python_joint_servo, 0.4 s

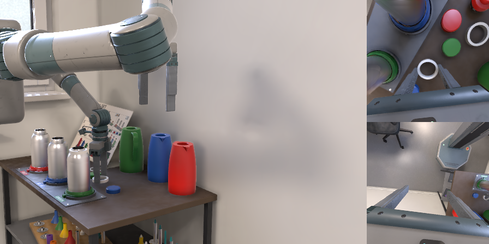R joints 106 76 -82 132 -71 105 -122, 398 -390 445, 0 0 -100, 0 100 0, 128. L joints 81 41 -125 102 72 -53 23, 531 267 30, 0 0 -100, 72 69 0, 67. Torso joints 816. Base. Camera -243 -1421 626, 57 80 -19, 82 -58 2
right.servo_j([1.843, 1.330, -1.430, 2.303, -1.247, 1.826, -2.123])
right.gripper.move(0.128)
left.servo_j([1.422, 0.716, -2.177, 1.779, 1.256, -0.918, 0.400])
left.gripper.move(0.067)
torso.move(0.816)
base.move(0.000, 0.000, 0.000)

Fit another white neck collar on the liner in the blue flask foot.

right.servo_j([1.843, 1.329, -1.428, 2.303, -1.245, 1.828, -2.123])
left.servo_j([1.604, 0.798, -2.159, 1.949, 1.364, -1.041, 0.395])
left.gripper.move(0.057)
base.move(0.000, 0.000, -0.001)
